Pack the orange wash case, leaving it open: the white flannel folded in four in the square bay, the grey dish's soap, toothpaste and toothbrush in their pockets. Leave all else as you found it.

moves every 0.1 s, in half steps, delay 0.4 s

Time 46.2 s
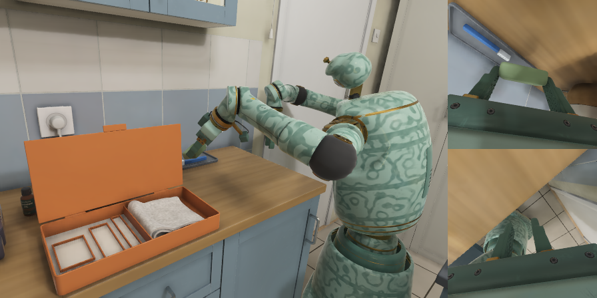C519 R549584511500600500479500598030e587537572 L480568448448577535464518408074e556544376

L530498383490472497500e574486491
L530496383488472496500e566488495
L533496382487472498500
L533496382488472499500
L528498383488472499500
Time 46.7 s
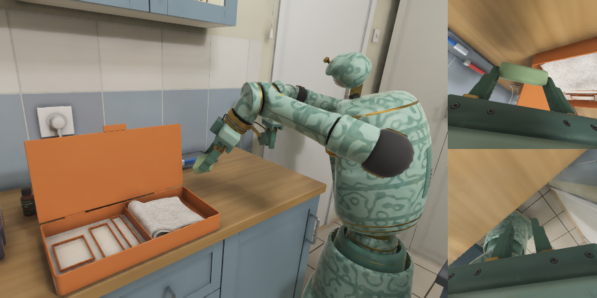C519 R549584511500600500479500598030e587537572 L488567417445582515490511401074e578539370

L506500385487470500500
L478504393486468505500e491504498
L438510419487472510500
L408514446489476514500
L391514466490478517500
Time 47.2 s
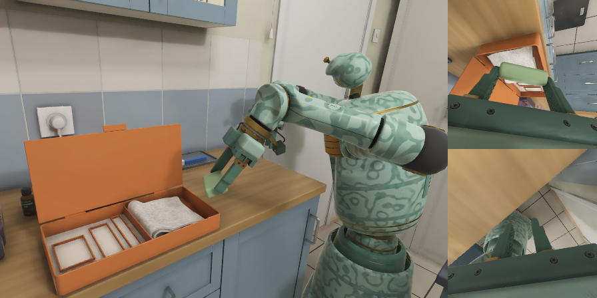C519 R549583511500600500479500598030e587537572 L496566386445584493515501401074e594536370

L386514475491480518500
L386514479491482518500e404528515
L386514479490482520500e402534521
L386514479490482520500
L387512480491482518500
